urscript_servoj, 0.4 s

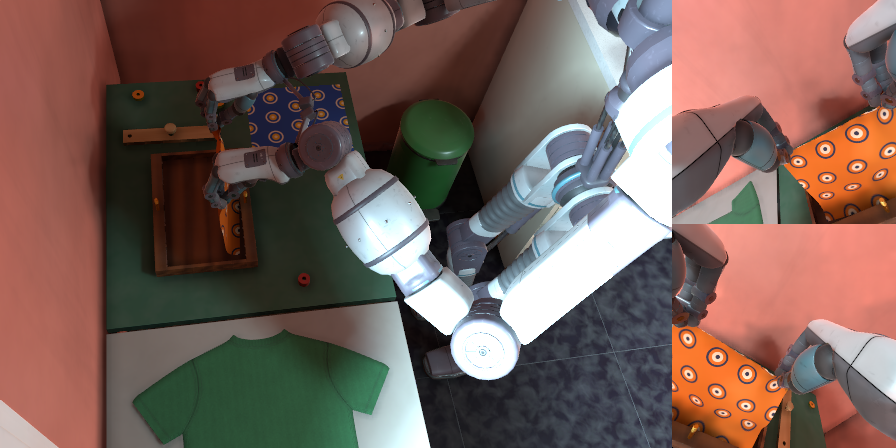R joints 31 37 -33 112 7 -64 44, 713 -195 222, 34 0 -94, 94 0 34, 0, tips 19 51 154, 30 62 154, 3 62 155. L joints 42 20 -49 107 -6 -77 53, 713 -10 227, 34 0 -94, -94 0 -34, 0, tips 19 -51 153, 30 -60 154, 5 -59 154. Torso joints 561. Base. Camera 724 698 1349, -17 -48 -86, -98 16 11
servoj([0.5442, 0.6372, -0.5685, 1.9632, 0.1201, -1.1192, 0.7709]) # right
rq_move(255) # right
set_thumb([0.019, 0.051, 0.154]) # right
set_index([0.030, 0.062, 0.154]) # right
set_middle([0.003, 0.062, 0.155]) # right
servoj([0.7244, 0.3483, -0.8534, 1.8717, -0.1099, -1.3467, 0.9262]) # left
rq_move(255) # left
set_thumb([0.019, -0.051, 0.153]) # left
set_index([0.030, -0.060, 0.154]) # left
set_middle([0.005, -0.059, 0.154]) # left
set_torso([0.561])
set_base([0.000, 0.000, 0.0000])

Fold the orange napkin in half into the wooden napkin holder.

servoj([0.5738, 0.5976, -0.5856, 1.8469, 0.1070, -1.0446, 0.7548]) # right
set_thumb([0.027, 0.090, 0.135]) # right
set_index([0.028, 0.040, 0.143]) # right
set_middle([0.007, 0.048, 0.148]) # right
servoj([0.7455, 0.3331, -0.8628, 1.7568, -0.1101, -1.2535, 0.9417]) # left
set_thumb([0.026, -0.086, 0.136]) # left
set_index([0.029, -0.038, 0.143]) # left
set_middle([0.007, -0.048, 0.148]) # left
set_base([0.000, 0.000, -0.0001])
